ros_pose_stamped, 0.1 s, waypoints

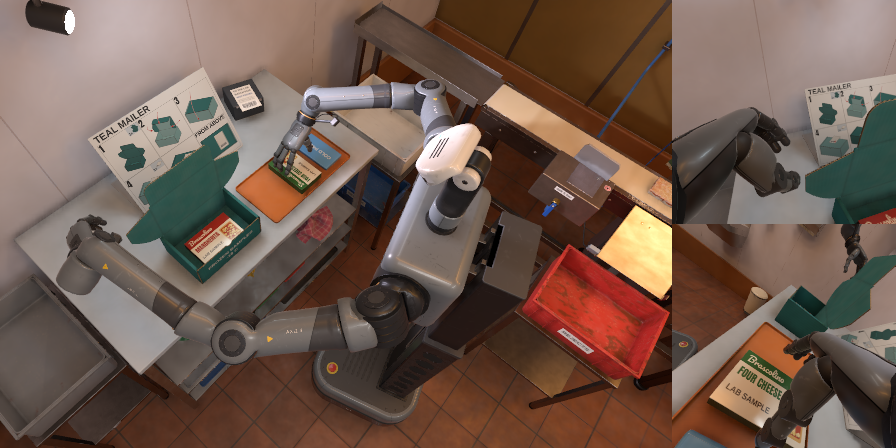R 528 -303 941, -4 6 -100, 28 96 5, 96, tips 17 -19 119, 29 110 122, 6 113 121, -19 112 118. L 784 250 1124, 1 -55 -84, -97 20 -15, 40, tips 17 -19 124, 26 -75 125, 6 -75 125, -15 -76 121. Base. Camera 127 543 2156, 13 -48 -87, -91 -40 9
right_pose: {position: {x: 0.5278, y: -0.3026, z: 0.9413}, orientation: {x: -0.142, y: -0.989, z: -0.029, w: 0.025}}
right_gripper: {position: 0.0960}
right_thumb: {thumb_x: 0.0168, thumb_y: -0.0187, thumb_z: 0.1191}
right_index: {index_x: 0.0295, index_y: 0.1100, index_z: 0.1218}
right_middle: {middle_x: 0.0056, middle_y: 0.1129, middle_z: 0.1213}
right_ring: {ring_x: -0.0185, ring_y: 0.1125, ring_z: 0.1183}
left_pose: {position: {x: 0.7840, y: 0.2495, z: 1.1245}, orientation: {x: 0.588, y: -0.756, z: 0.229, w: 0.171}}
left_gripper: {position: 0.0400}
left_thumb: {thumb_x: 0.0172, thumb_y: -0.0186, thumb_z: 0.1236}
left_index: {index_x: 0.0261, index_y: -0.0753, index_z: 0.1247}
left_middle: {middle_x: 0.0056, middle_y: -0.0749, middle_z: 0.1245}
left_ring: {ring_x: -0.0151, ring_y: -0.0756, ring_z: 0.1211}
base: {forward: 0.0000, left: 0.0000, turn_left: 0.000}

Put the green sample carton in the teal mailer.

right_pose: {position: {x: 0.5290, y: -0.3017, z: 0.9319}, orientation: {x: -0.147, y: -0.988, z: -0.028, w: 0.025}}
right_thumb: {thumb_x: 0.0170, thumb_y: -0.0180, thumb_z: 0.1188}
right_index: {index_x: 0.0298, index_y: 0.1136, index_z: 0.1199}
right_middle: {middle_x: 0.0056, middle_y: 0.1124, middle_z: 0.1217}
right_ring: {ring_x: -0.0184, ring_y: 0.1121, ring_z: 0.1182}
left_pose: {position: {x: 0.7841, y: 0.2493, z: 1.1241}, orientation: {x: 0.591, y: -0.757, z: 0.224, w: 0.168}}
left_gripper: {position: 0.0399}
left_thumb: {thumb_x: 0.0172, thumb_y: -0.0182, thumb_z: 0.1237}
left_index: {index_x: 0.0259, index_y: -0.0754, index_z: 0.1247}
left_middle: {middle_x: 0.0056, middle_y: -0.0747, middle_z: 0.1244}
left_ring: {ring_x: -0.0155, ring_y: -0.0756, ring_z: 0.1211}
base: {forward: -0.0001, left: 0.0000, turn_left: -0.001}
